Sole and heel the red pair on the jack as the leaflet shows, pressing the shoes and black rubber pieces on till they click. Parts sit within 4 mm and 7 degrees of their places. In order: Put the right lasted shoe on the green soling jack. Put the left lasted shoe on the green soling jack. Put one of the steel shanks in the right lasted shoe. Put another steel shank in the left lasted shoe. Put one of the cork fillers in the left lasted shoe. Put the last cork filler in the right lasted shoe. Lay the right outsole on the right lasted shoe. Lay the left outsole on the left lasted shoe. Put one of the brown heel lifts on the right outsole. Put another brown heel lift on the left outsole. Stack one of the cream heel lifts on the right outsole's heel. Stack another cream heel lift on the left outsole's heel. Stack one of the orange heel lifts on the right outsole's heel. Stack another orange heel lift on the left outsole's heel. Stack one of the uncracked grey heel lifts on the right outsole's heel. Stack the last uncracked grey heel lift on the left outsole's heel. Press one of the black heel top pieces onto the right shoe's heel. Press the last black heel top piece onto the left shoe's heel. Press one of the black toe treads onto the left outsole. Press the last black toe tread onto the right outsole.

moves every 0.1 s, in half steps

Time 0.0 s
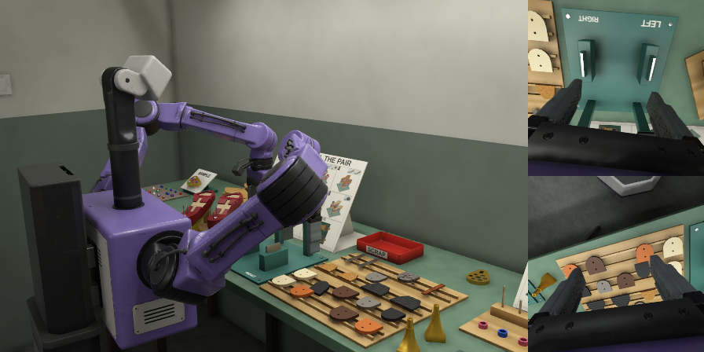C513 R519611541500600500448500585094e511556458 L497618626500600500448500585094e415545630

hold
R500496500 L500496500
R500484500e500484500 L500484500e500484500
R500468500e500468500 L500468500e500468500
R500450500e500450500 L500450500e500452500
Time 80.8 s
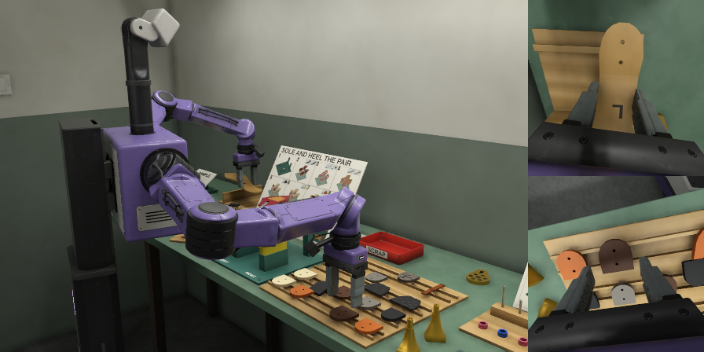C513 R544642534500600500440500580066e475582486 L480631763501600500412501452049e407549734

L497404393500538502500
L496420377500540502500
L496440365500548502500
L494456361500558502500e471480491
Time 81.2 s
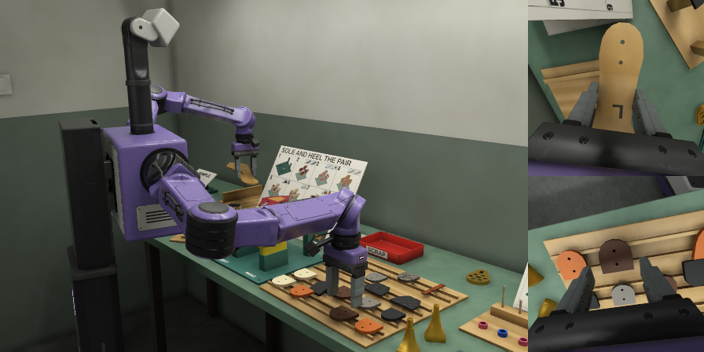C513 R544642534500600500440500580066e475581486 L480618744500600501404501473049e400543732

L494468355498562502500e481484492
L495474353498562500500e491486493
L495476351498560500500e501480490
L495476351498560500500e511476487
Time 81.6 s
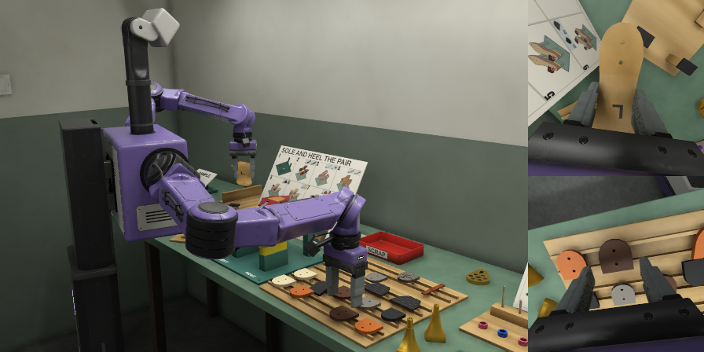C513 R544642534500600500440500580066e475581486 L479614722500600501400500506049e398540731

L493478349500558502500e521472484
L495478349500558502500
L495480349498558500500
L495480349498558500500
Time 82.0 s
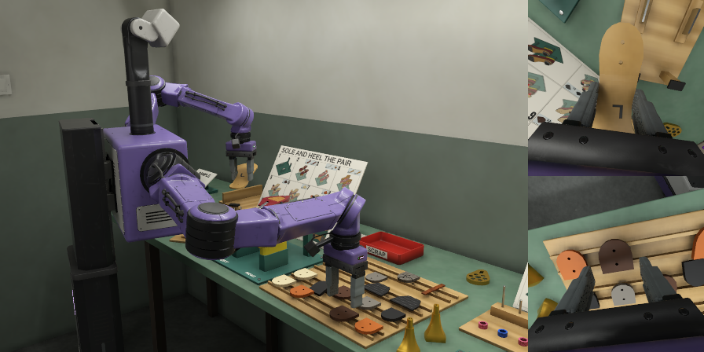C513 R544642534500600500440500580066e475582486 L479611699500600501407500536049e402535728

L493480349498558500500e551462468
L493478349498558500500e559462465
L493480351498560502500e566466461
L495482353498562502500e570466456
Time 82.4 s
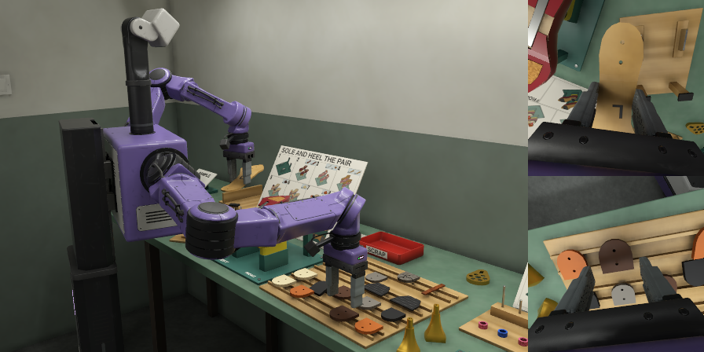C513 R544642534500600500440500580066e475582486 L478607676500600501422500563049e410529722

L495486353498560502500e577468448
L494494355498556500500e579472443
L494516379498542500500e575484450
L496534411498530500500
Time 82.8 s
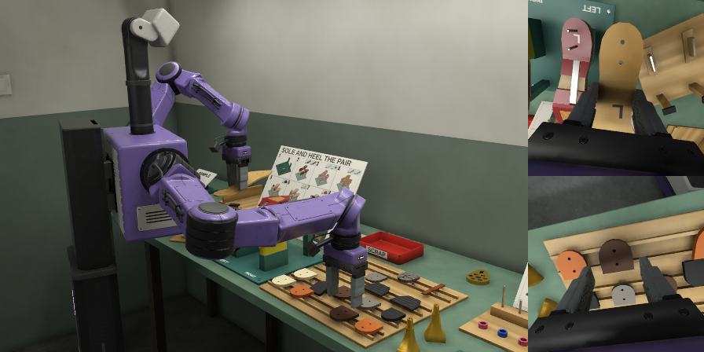C513 R544642534500600500440500580066e475582486 L477607655500600501443499582049e422524714

L496536449
hold
L499510492498504500500
hold
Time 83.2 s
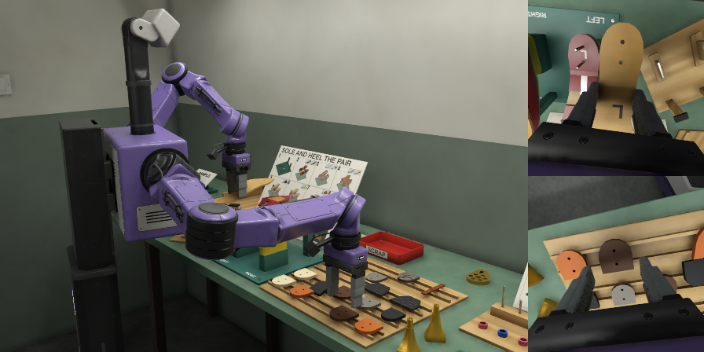C513 R544642534500600500440500580066e475582486 L477611651500600500447500585049e427524711

hold
hold
L515500489
L528498478
L541498467
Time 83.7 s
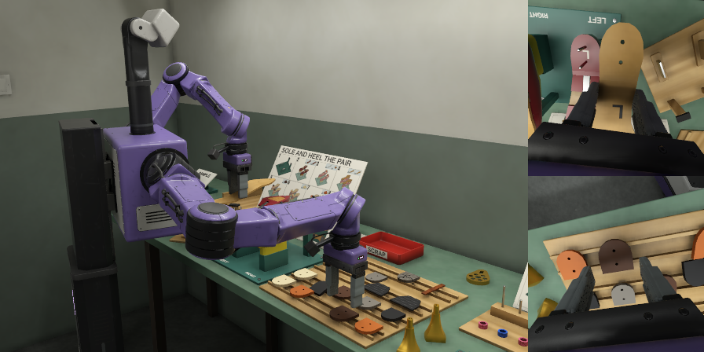C513 R543642534500600500440500580066e475582486 L478611650500600500447500585049e429524710

L549498462500502500500e549502464
L551500462e549506464
L549500464e547508466
L539504471
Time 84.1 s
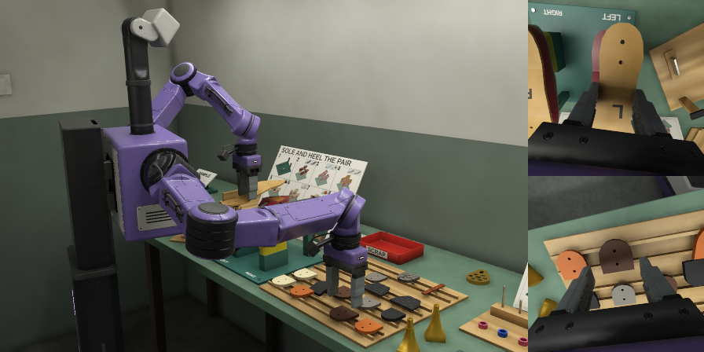C513 R544642534500600500440500580066e475582486 L486611644499600500448500585049e437525704

L526508480
L513516489
L506518497
L502516500
